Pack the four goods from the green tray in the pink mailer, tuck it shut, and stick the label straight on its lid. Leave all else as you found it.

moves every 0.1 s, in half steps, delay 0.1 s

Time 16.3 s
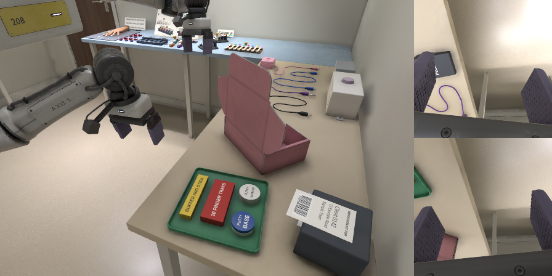C535 R463586374513599508409509540094e384565342 L495563475500599484428511569094e466531558

hold
R500494500 L500494500
R500480500e500482500 L500480500e500482500
R500462500e500464500 L500462500e500464500
R502450499e502452499 L502450499e500452500
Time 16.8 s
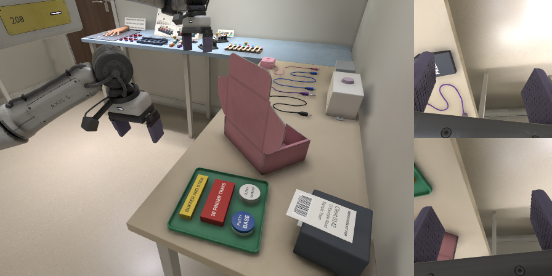C535 R462583374513599508409509540094e384563342 L495560475500599484428511569094e466530557

R500448500e502454499 L500448500e502454499
R500454500e502456499 L500454500e500456500
R500464500e498460501 L500464500e498460501
R500480500e497470502 L500482500e498470501
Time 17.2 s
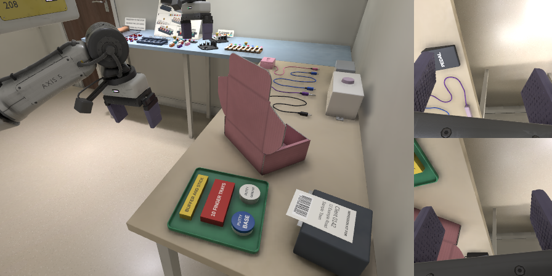C535 R463573374513599508409509540094e384554342 L495550475500599484428512569094e466521557

hold
hold
hold
hold
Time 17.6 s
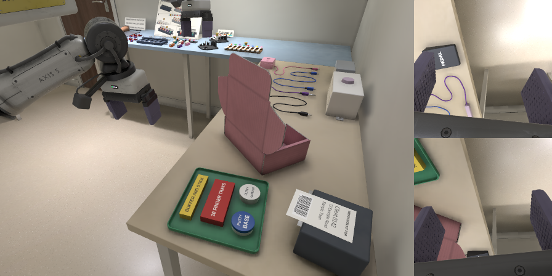C535 R462572374513599508409509540094e384550342 L495549475500599484428511569094e466517558

hold
R500500500 L500498500 B504500498
B514500492
B527500485
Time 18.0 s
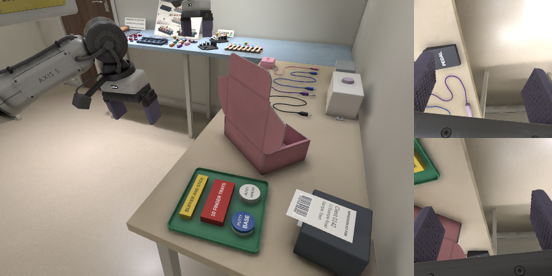C535 R463572374513599508409509540094e384550342 L495548474500599484428511569094e466517557

B540501478
B551501472
B560502467
B565504464
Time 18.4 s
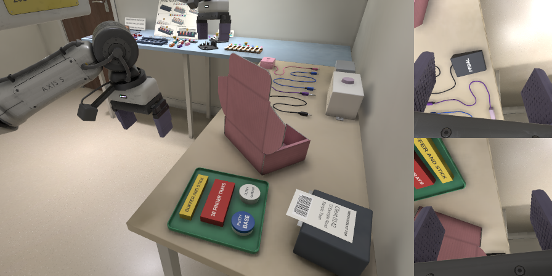C535 R473572360514599507412509546094e391550334 L512548458499599484433511574094e485517545

B566506463
B566508463
B562509465
B556509468
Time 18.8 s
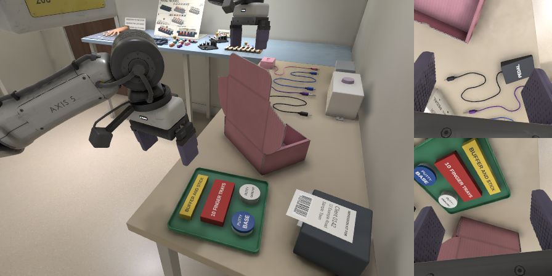C535 R488571338515599505417509556094e403550322 L538548432497599484441511580094e519517521

B547509472
B537508478
B524506485
B512503493
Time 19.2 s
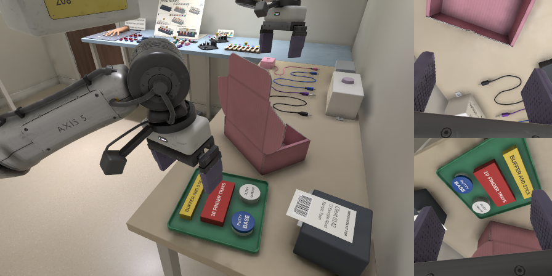C535 R498571324515599504422509562094e412550313 L554548413496599484448511584094e544517502

hold
hold
hold
hold
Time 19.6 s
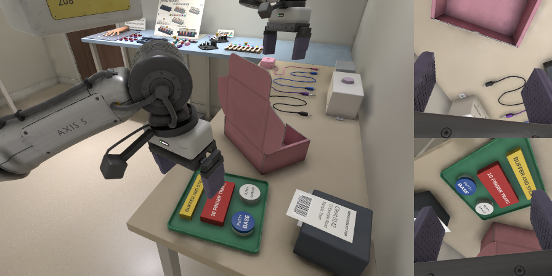C535 R498572323515599504422509562094e414550312 L555548412496599484448511585094e548517499

hold
hold
L501510494501518497460
L503518486501538494460
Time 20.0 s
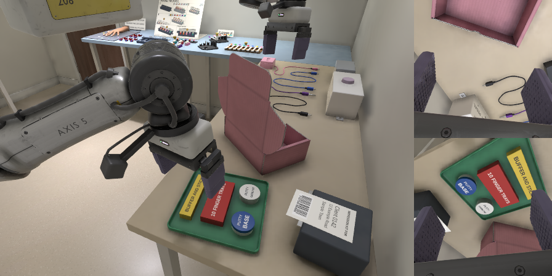C535 R498571323515599504422509562094e414550312 L555548412496599484449511585094e548517499

L503526479503556493460
L503528476503564491500
L504532478503566491460
L504532478503568491464
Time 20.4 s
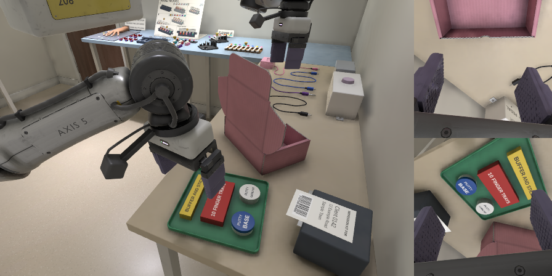C535 R498571323515599504422509562094e414550312 L556554408496599488487512598074e549519495

L504532478503568491500
L503532476503568491500
L503532476501568490500
L506532477499568491500
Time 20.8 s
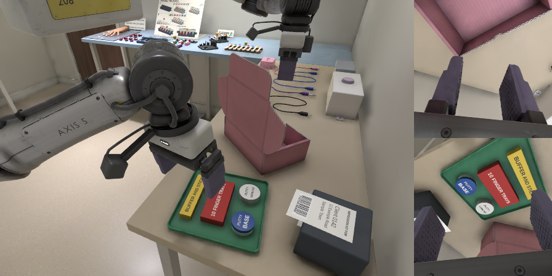C535 R498571323515599504422509562094e414550312 L557560403497600492535508593042e549521489

L506530477496568491500
L505530475496568491500e502502482
L504530473494568492500e503500483
L505530475493566493500
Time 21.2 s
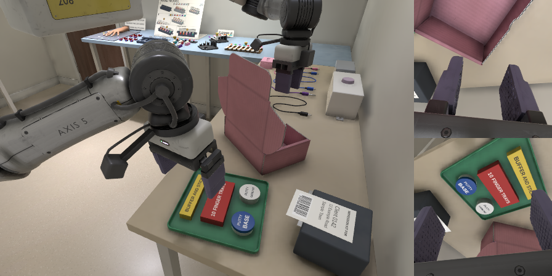C535 R498571323515599504422509562094e414550312 L558567398500600491575507565042e550523484

L503532476493566493500
L503532476494568494500
L502530474492568496500
L504530473491566497500
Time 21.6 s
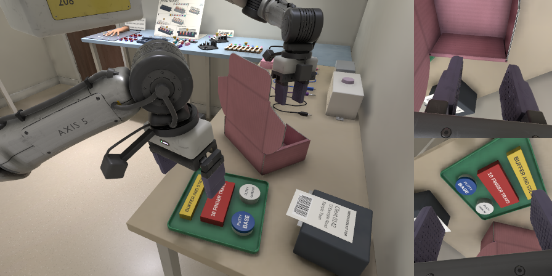C535 R498571323515599504422509562094e414550312 L559573393498599486597505523042e550524481

L503532476491568497500
L501532476490568499500
L501530476490568499500
L502530474489568502500
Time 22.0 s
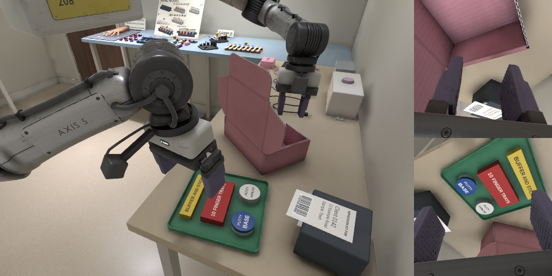C535 R498571323515599504422509562094e414550312 L559580388491598482597504475042e549526477

L501530476491568504500
L501530476491568504500
L501530476491568504500e497504459
L502530477491566501500
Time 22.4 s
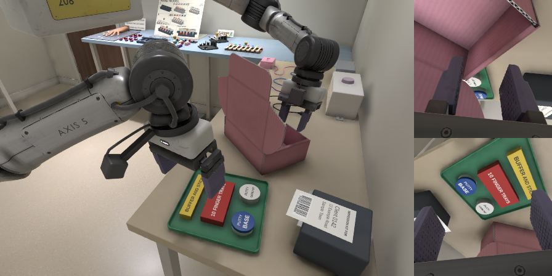C535 R498571323515599504422509562094e414550312 L559586383480596483574503432042e548529470

L504526481491558501500
L500520486494544502500
L500512493497526502500
hold
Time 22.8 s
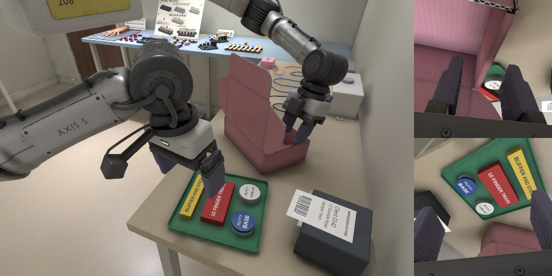C535 R498571323515599504422509562094e414550312 L559591379472595487544500410042e547530462

hold
hold
hold
L503518493
L504536488
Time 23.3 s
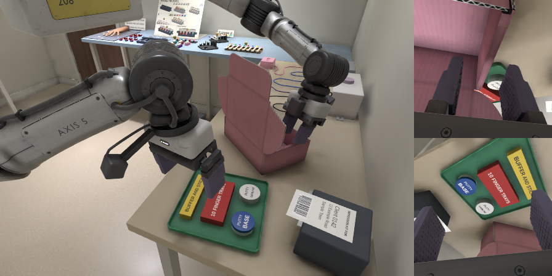C535 R498571323515599504422509562094e414550312 L559591379472595487542500409042e547530461

L502548489
L499548496
L500548500
L500542500
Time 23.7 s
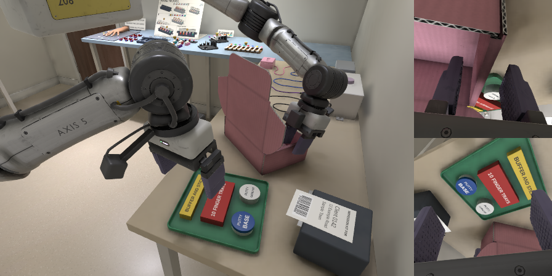C535 R498571323515599504422509562094e414550312 L560600377471595487542500409042e545534457

L500526500
hold
hold
L502498499500500500495
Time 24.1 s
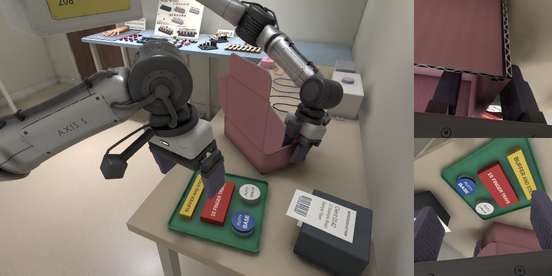C535 R498571323515599504422509562094e414550312 L560606377472595487542500409042e543537455

hold
hold
L500500500500500500495
hold
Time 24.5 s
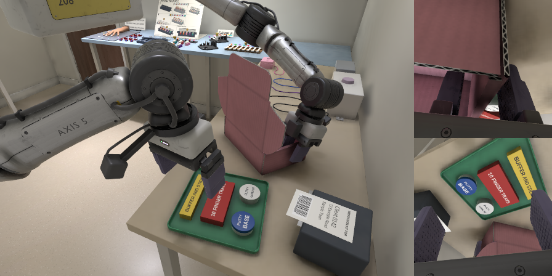C535 R498571323515599504422509562094e414550312 L560606377472595487542500409037e543537455

L500500500500500500495
hold
L500500500500500500495
hold
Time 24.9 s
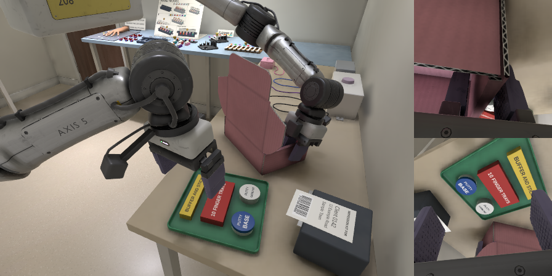C535 R498571323515599504422509562094e414550312 L560606377472595487542500409027e543537455

L500500500500500500495
hold
L500500500500500500495
hold
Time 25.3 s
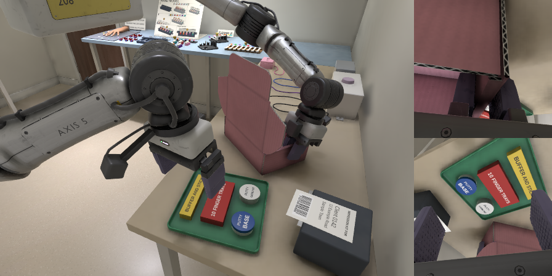C535 R498571323515599504422509562094e414550312 L560606377472595487542500409017e543537455

L500500500500500500496
hold
L500500500500500500497
hold
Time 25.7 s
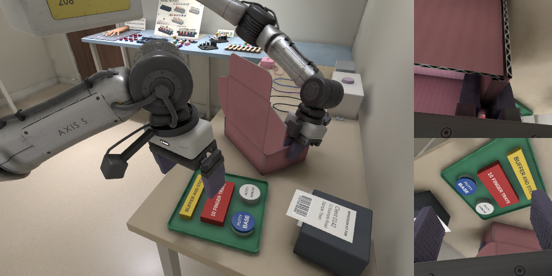C535 R498571323515599504422509562094e414550312 L560606377472595487542500409010e543537455

hold
L500498500
L500488500
L500476500
L501470502
